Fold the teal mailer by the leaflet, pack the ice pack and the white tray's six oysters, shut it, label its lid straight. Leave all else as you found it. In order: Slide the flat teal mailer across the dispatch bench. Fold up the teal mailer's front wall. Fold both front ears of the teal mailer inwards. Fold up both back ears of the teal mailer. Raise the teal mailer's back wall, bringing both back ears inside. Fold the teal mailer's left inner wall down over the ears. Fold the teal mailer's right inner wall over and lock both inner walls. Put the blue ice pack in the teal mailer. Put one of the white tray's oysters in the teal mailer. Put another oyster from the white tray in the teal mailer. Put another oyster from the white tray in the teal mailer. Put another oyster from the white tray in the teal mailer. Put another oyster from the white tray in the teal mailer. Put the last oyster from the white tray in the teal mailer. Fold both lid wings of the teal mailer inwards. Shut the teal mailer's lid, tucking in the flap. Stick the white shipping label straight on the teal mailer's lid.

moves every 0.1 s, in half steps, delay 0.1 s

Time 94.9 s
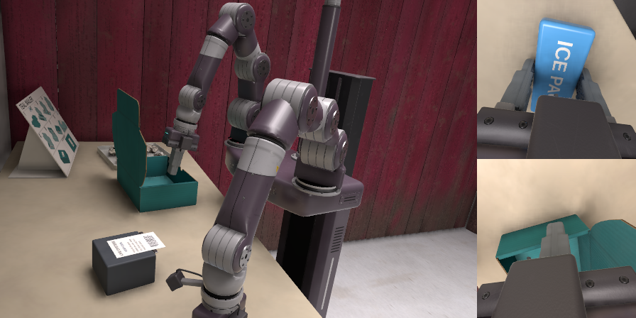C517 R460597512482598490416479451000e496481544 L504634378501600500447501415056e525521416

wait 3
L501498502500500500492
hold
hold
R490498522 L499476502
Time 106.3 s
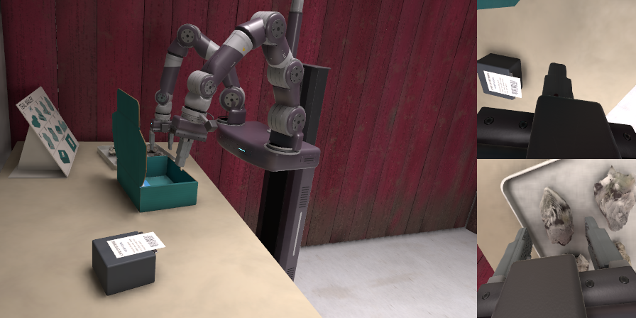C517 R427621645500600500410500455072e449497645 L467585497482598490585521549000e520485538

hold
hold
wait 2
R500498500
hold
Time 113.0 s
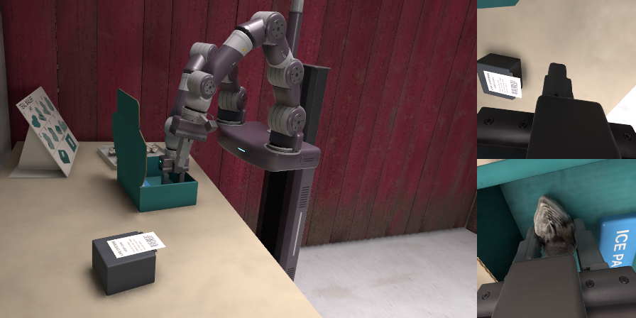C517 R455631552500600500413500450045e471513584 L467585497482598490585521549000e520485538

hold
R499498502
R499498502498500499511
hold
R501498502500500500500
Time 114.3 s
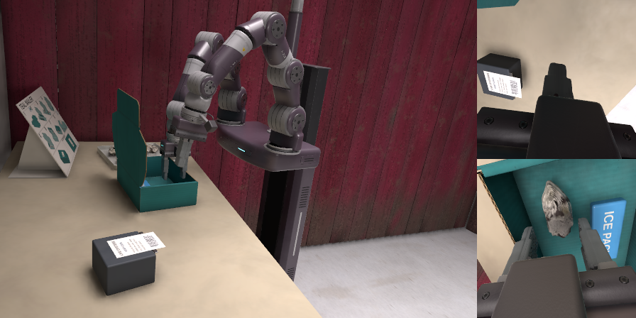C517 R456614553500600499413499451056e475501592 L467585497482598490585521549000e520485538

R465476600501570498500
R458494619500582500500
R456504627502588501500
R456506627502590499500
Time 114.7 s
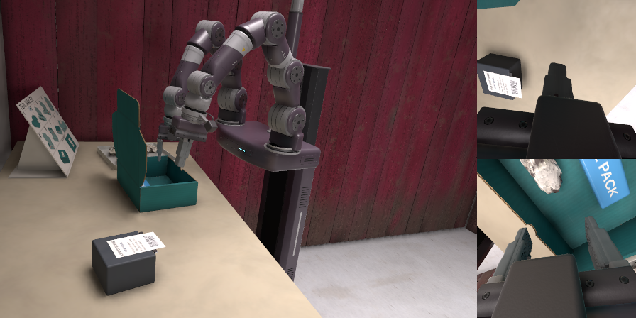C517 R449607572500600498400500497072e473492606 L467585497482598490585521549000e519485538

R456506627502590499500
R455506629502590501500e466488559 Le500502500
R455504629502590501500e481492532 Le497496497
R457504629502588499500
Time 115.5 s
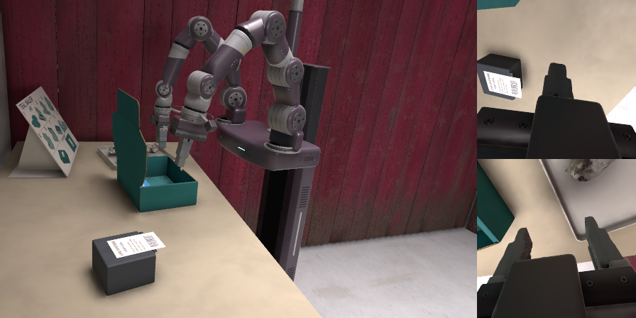C517 R429610626500600498475502597072e459489634 L467585497482598490585521549000e519484538

R457504629502590501500
R458506627502588501500
R460516618502582499500
R462528604504570499500
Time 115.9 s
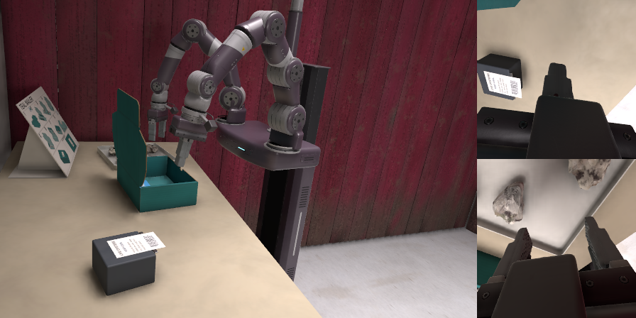C517 R420611653500600498539502592072e454493649 L467585497482598490585521549000e519484538

R473544569504542501500
R485552531
R495536509
R499512502
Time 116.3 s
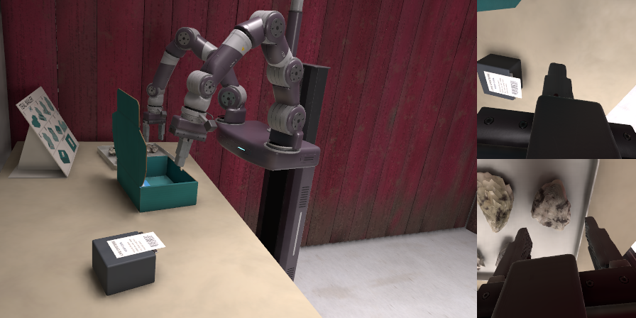C517 R413620668500600499567501574072e446501659 L467585497482598490585521549000e519484538

hold
hold
R502498501500502500500
hold
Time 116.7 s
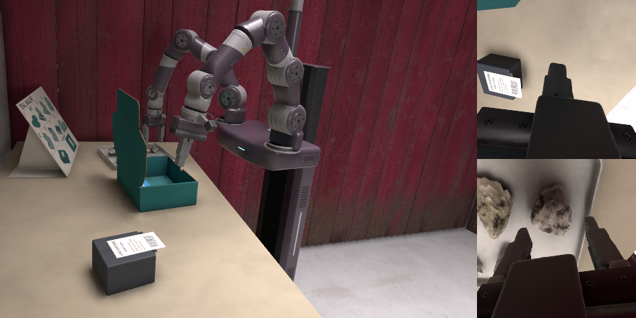C517 R413621668500600499567500574072e445502659 L467585497482598490585521549000e519484538

R499510502500506500500e500514500 Le505512505
R493530502502514501500
R493542502502514501500
R495544503500508500500
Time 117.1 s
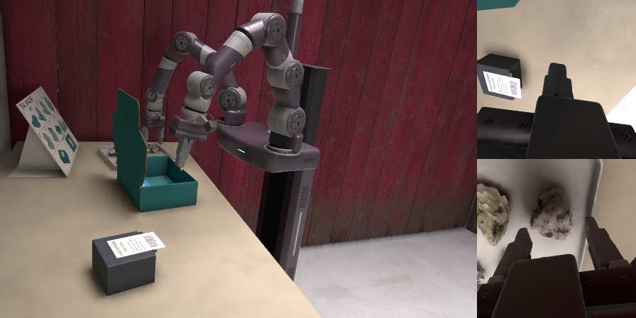C517 R412625669500600500571500570072e444506659 L467585497482598490585521549000e520486538

R500534500
R502514501
hold
hold
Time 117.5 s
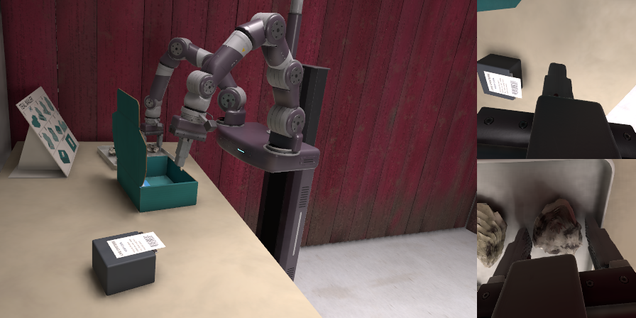C517 R411632669501600500574500568072e440511660 L467585497482598490585521549000e520486538

R502498499500500500492
hold
R502498501500500500492
hold
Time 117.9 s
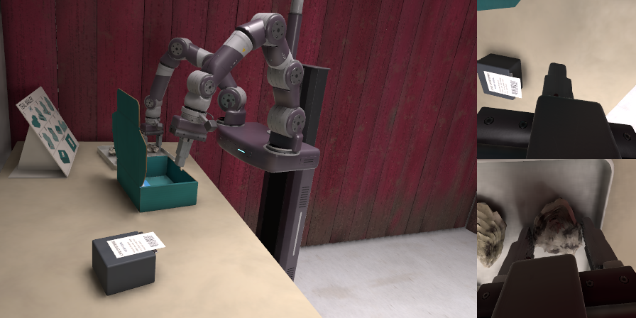C517 R411632669501600500574500568064e440511660 L467585497482598490585521549000e520486538

hold
hold
R502498499500500500492
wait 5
R502496499
hold
hold
hold
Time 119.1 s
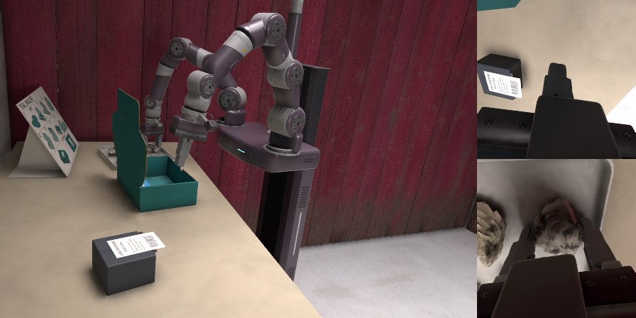C517 R412632669501600500574499568062e440511660 L467585497482598490585521549000e520486538

R502468499
R503436497
R508416486499500502500
R515414467499502502500
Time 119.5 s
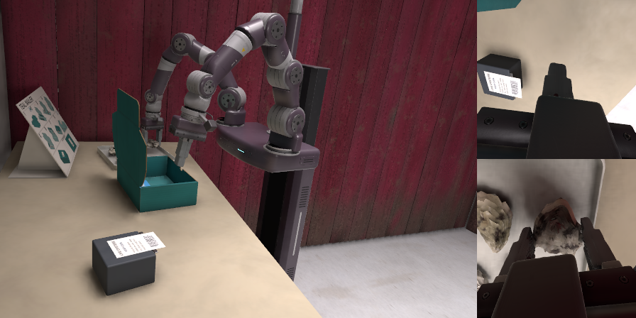C517 R412623668500600500574500568062e443506659 L467585497482598490585521549000e520486538

R527440429500506500500
R537468392500508500500
R541482376498508499500
R542482375498508499500
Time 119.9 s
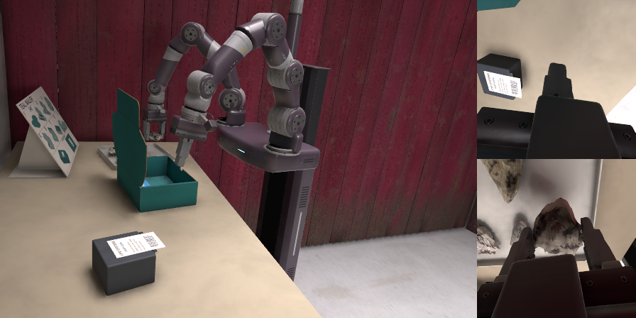C517 R418612650499600501577500564062e453495649 L467585497482598490585521549000e520486538

R543482377498508499500
R544484375496508499500
R542486373496508499500
R540488374496508499500
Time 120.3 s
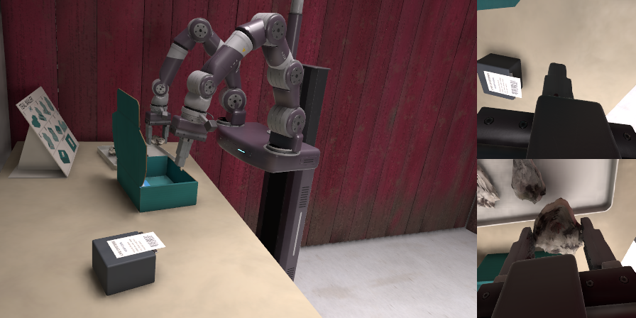C517 R426609624499600501580500559062e460491634 L467585497482598490585521549000e520486538

R540490372496508499500
R538494372496508499500
R537498371496510499500
R533500378496508499500
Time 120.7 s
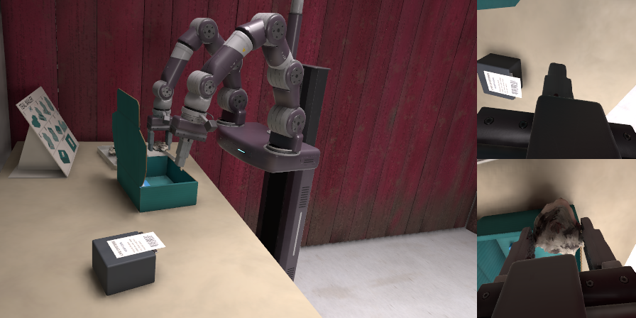C517 R434607596499600501584500554062e466491620 L467585497482598490585521549000e520486538

R527502400498506499500
R520504425498506499500
R511502459
R504500486
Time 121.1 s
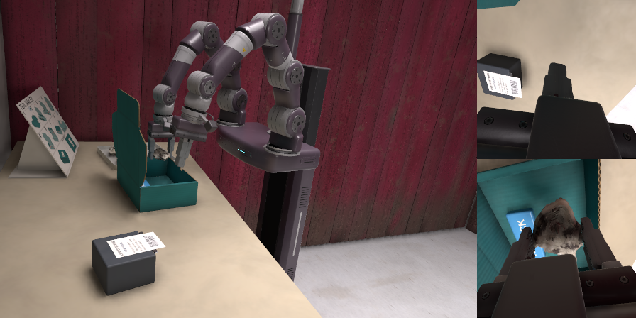C517 R439608577499600501587500550062e468495608 L467585497482598490585521549000e520486538

hold
hold
hold
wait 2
R499498504
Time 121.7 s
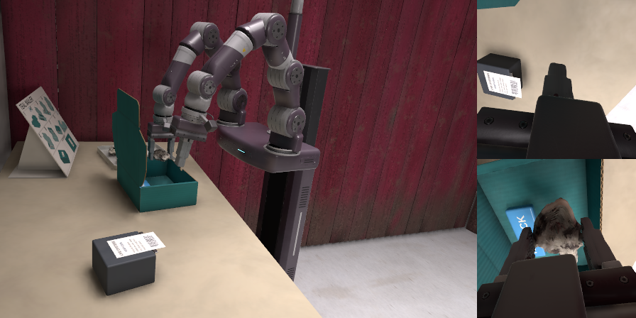C517 R439608576499600500587501550062e468495607 L467585497482598490585521549000e520486538

hold
hold
hold
R502520501
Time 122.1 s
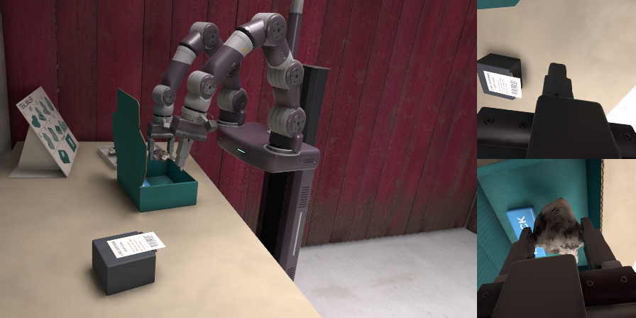C517 R439608576499600500587501550062e468495607 L467585497482598490585521549000e520486538

R502544501
R502562501499500498500
R502570501
R500560500
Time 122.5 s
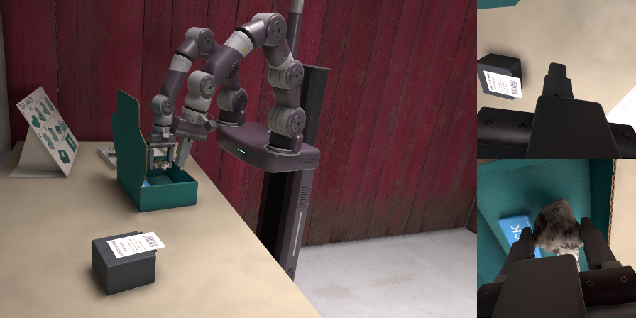C517 R439619576501600500587499550062e464500603 L467585497482598490585521549000e520486538

R502546501
R502536501
R501530502
R501518502
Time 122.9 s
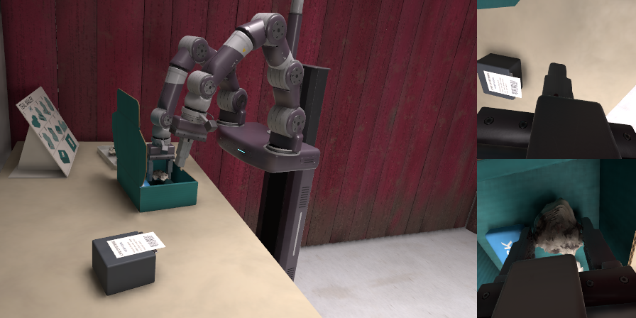C517 R439629576501600500587499550062e460508599 L467585497482598490585521549000e520486538

hold
hold
hold
hold
R501498502500500500511
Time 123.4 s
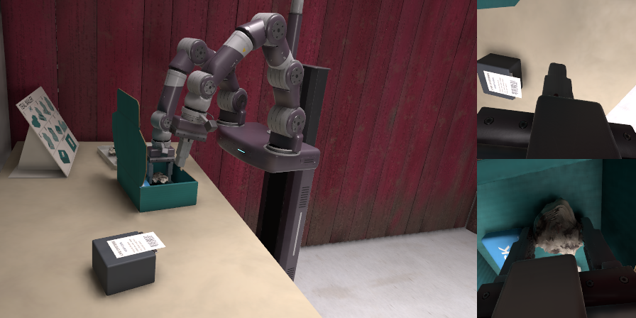C517 R439631576500600500587500550062e459510598 L467585497482598490585521549000e520486538

hold
hold
hold
R500494500
R502470501
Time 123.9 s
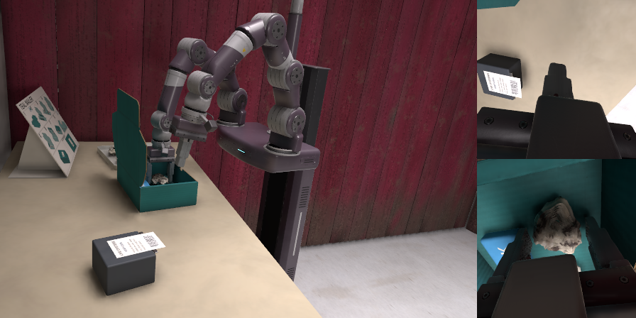C517 R439631576500600500587500550073e459510598 L467585497482598490585521549000e520486538

R503442503
R505418503
R502406509
R490420530500498500500
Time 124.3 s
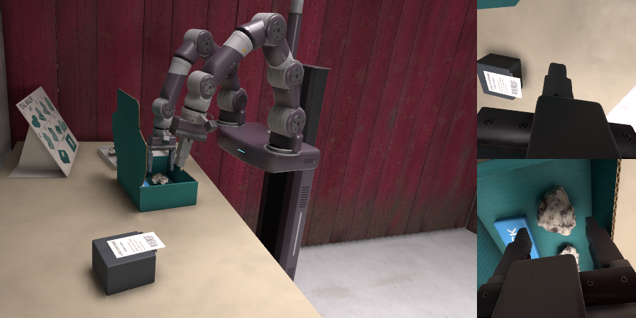C517 R440617576500600500587500550073e464502602 L467585497482598490585521549000e520486538

R476446558500494500500
R460476587502492499500
R448498608502490499500
R444508617502488501500
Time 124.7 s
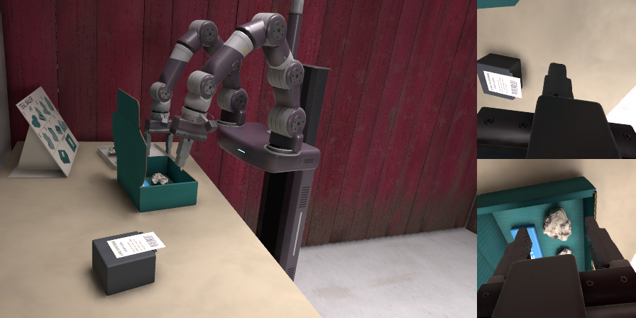C517 R433607590500600499584500554073e466493614 L467585497482598490585521549000e520486538

R446510618502488501500
R446510618502488501500
R446512618502488501500
R451520607504490501500
